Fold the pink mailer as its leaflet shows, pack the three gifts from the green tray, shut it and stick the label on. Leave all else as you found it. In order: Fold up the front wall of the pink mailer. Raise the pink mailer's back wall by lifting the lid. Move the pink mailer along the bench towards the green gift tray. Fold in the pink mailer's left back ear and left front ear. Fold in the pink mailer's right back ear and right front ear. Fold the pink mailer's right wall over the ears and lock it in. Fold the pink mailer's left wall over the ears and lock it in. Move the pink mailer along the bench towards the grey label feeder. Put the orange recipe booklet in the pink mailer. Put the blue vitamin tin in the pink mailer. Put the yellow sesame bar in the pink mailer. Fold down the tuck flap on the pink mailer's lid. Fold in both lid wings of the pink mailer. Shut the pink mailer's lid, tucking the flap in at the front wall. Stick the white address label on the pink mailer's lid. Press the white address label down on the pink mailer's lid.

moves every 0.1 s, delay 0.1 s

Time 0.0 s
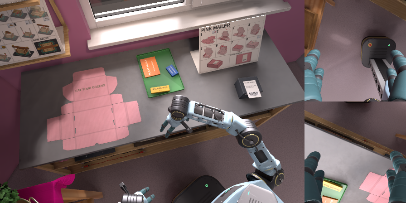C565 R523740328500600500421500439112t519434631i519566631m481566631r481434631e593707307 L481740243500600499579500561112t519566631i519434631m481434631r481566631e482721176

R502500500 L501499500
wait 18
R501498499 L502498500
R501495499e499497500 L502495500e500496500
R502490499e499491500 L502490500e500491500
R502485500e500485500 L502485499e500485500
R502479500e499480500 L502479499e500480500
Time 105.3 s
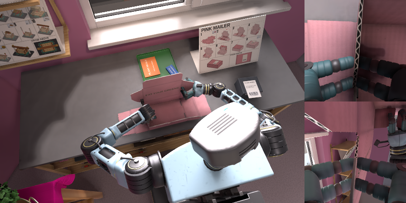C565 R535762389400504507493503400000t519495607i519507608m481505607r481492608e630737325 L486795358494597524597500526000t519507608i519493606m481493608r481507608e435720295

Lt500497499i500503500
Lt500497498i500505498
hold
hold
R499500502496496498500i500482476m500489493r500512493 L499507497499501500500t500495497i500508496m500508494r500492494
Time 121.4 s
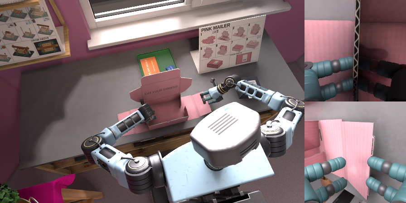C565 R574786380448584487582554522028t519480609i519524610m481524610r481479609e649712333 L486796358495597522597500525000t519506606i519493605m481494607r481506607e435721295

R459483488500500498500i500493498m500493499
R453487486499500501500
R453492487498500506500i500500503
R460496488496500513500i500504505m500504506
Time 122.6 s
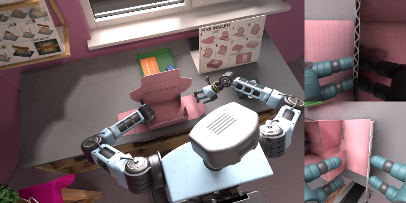C565 R566776377448585487582553521040t519473611i519529613m481530614r481473611e649710335 L486796358495597522597499525000t519506606i519493605m481494607r481506607e435721295

R550516509501500494500
R535520507m500498498 Lt500492496m500512490r500488492
hold
R507505502
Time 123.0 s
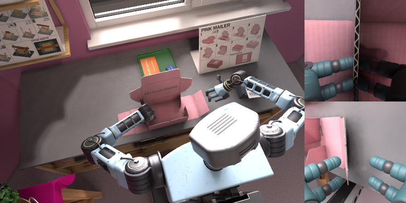C565 R583779380453588488585548522039t519473612i519527612m481528612r481473612e654706330 L486796358495597522597499525000t519506606i519493605m481494607r481506607e435721295

hold
R500500500
hold
R496511497501500497500
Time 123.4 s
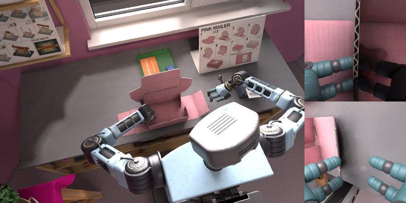C565 R585780380454588488585547522039t519473612i519527612m481528612r481473612e654706330 L486796358495597523597499525000t519506606i519493605m481493607r481506607e435721295

R492531492502500491500
R484536489502499493500
R474522488499499503500
R469504489497500515500
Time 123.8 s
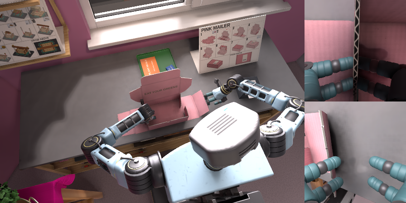C565 R582788378460591489588542523039t519472612i519527612m481528612r481474611e652709332 L486796358495597523597499525000t519506607i519493605m481493607r481506607e435721295

R467498488495500521500
R465499490495500522500r500497503 Lr500488490
R465498491495500521500
R464503490496501515500
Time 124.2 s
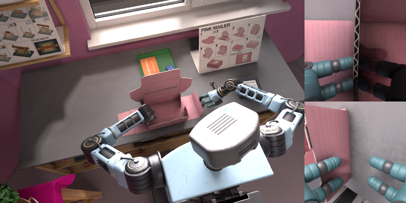C565 R571788375441579484576561521039t519473612i519527612m481528612r481473612e650713331 L486796358495597523597499525000t519506607i519493606m481493607r481506607e435721295

R463512490499501505500
R465515490501500498500
R471512492
R481502494500500502500
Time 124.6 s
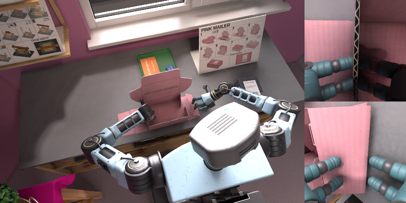C565 R559791372436575482572567519039t519473612i519527612m481527612r481473612e645719332 L486796358495597523597499525000t519506607i519493606m481493607r481506607e435721295

R490492496497500510500
R491484495495500518500
R490479495494500523500
R485475492495500521500e502504493
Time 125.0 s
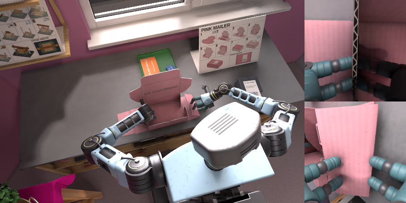C565 R558788371428567481565574517038t519473612i519527611m481527612r481472612e644720332 L486796358495597523597500525000t519505606i519493606m481493607r481506607e435720294

R478473490i500501501r500499500
R471476488499499503500
R467483486501499492500i500503503m500503503
R466491486503499485500
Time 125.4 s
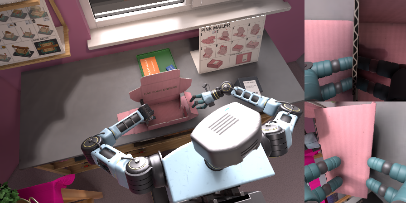C565 R553779369421558480556581515035t519472612i519524608m481524608r481472612e646719330 L485796358495597523597499525000t519505607i519493606m481493607r481506607e435720294

R471493491506500480500i500504504m500504504
R479495494507500478500r500500499
R482498495507500477500
R483501495507500477500
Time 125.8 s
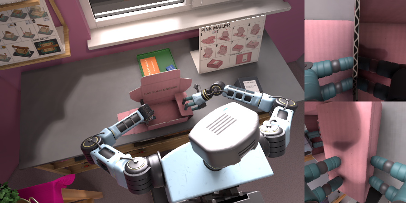C565 R543778366438577483574564520041t519472612i519529613m481529614r481473612e641716338 L486796358495597523597499525000t519505607i519493606m481493607r481506607e435720295

R484502496507500476500m500499500
R487505497507500476500t500502498m500497497r500502498
R492509498507501476500t500501500
R497514499507501476500t500503499i500495499m500496499r500504499
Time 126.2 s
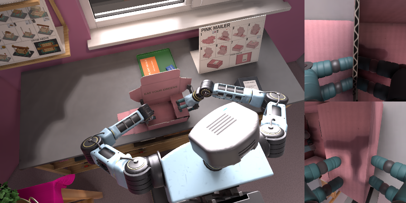C565 R539779365458590488587544523040t519473611i519530614m481529613r481474611e634716344 L486796358495597523597499524000t519505607i519493606m481493607r481506607e435720295

R499516500506500477500i500494498m500496500r500504499
R500517501506500479500i500494498
R501517501505500481500m500497500
R502517501505500483500
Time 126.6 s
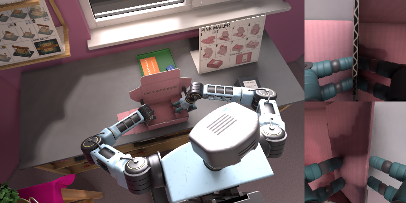C565 R539785365483598495595517525034t519476611i519525612m481525612r481477609e622717349 L486796358495597523597499524000t519505607i519493605m481493607r481506607e435720295

R502516500504500486500r500502500
R502516500503500489500t500501499i500497499m500497499
R502515500502500491500t500502499i500496499m500496499r500503500
R503514500502500494500i500495499r500503500
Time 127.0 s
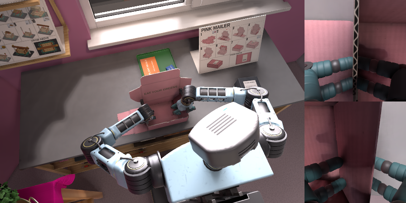C565 R540789365496600499597504526032t519476610i519525612m481524612r481479609e616718351 L486796358495597523597499524000t519505607i519493605m481493607r481506607e435720295

R504513500t500502499m500495498r500503499
R505511500t500502499i500495498r500503499
R505508500t500502499i500495498m500495498
R505506500i500495498r500502500
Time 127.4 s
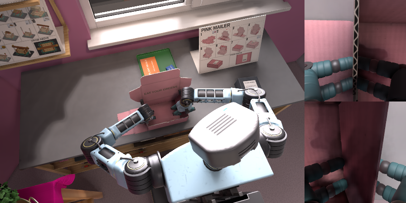C565 R541792366499600500597500525027t519478609i519522611m481522610r481481607e614719351 L486796358495597523597499524000t519505607i519493605m481493607r481506607e435720295

R505505501t500502500m500496499r500503501
R506505501i500495499m500496499r500504500
R506504501500500499500t500502499i500495499m500496499
R507504501500500498500t500502499m500496499r500505499
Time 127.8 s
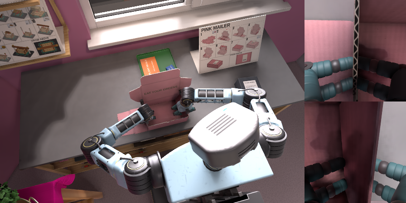C565 R541792366499600500597500525023t519480609i519519609m481519609r481481607e614719351 L486796358495597523597499524000t519505607i519493605m481493607r481506607e435720295

R507504501t500503498i500496498m500496498r500506498
R507504501500499498500i500496498r500507497
Rt500504498m500496499r500508497
Ri500496499
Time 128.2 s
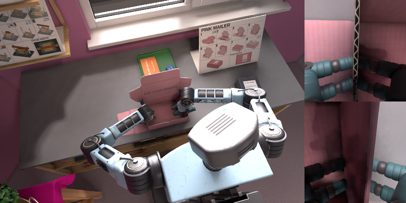C565 R542793366501600501597498526020t519481608i519517608m481516608r481482606e614719351 L486796358495597523597499524000t519505606i519493605m481493607r481506607e435720295

Rt500504498m500496499r500509497
Ri500496498r500509496
Rt500504497i500495498m500496498
Rt500504497m500495498r500510495
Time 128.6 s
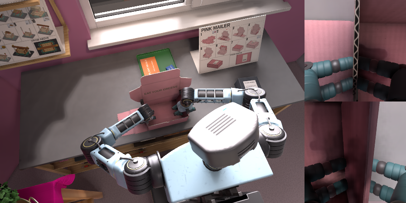C565 R542793366502600501597498526018t519482608i519516608m481515608r481483606e614719351 L486796358495597523597499524000t519505606i519493605m481493607r481506607e435720295

Ri500494498r500510494
Rm500494498r500511494
Rt500504497i500494497m500494497r500511493
Rt500505497i500494497m500494497r500512493
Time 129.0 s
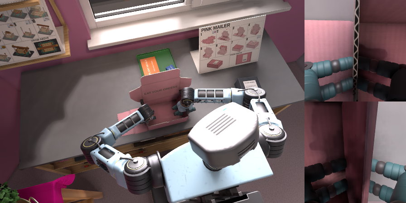C565 R543793366502600501597498526016t519482607i519515608m481514608r481483606e614719351 L486796358495597523597499524000t519505606i519493605m481493607r481506607e435720295

Ri500493497m500494497r500512492
hold
hold
Rr500512492
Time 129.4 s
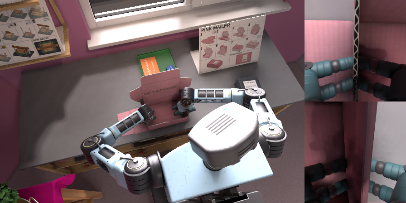C565 R543793366502600501597498526015t519483607i519514608m481514608r481484606e614719351 L486796358495597523597499524000t519505606i519493605m481493607r481506607e435720295

Rt500503498i500496498m500496498r500508495
R503501500t500501500i500499500m500499500r500502499
R502501500t500498500i500502500m500502500r500498500
hold
R501501499t500502500i500496498m500496498r500503500
Rt500508497i500488493m500488493r500511495
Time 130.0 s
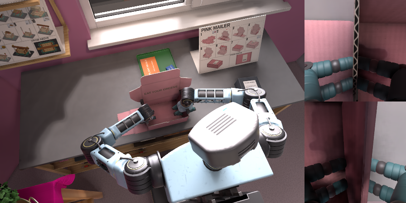C565 R543793366502600501597498526019t519481607i519516608m481516608r481481606e614719351 L486796358495597523597499524000t519505606i519493605m481493607r481506607e435720295

Rt500512493i500482487m500482487r500517489
Rt500511492i500483487m500483487r500517488
Rt500509493i500485489m500485489r500515489
Rt500508494i500487491m500488491r500514490
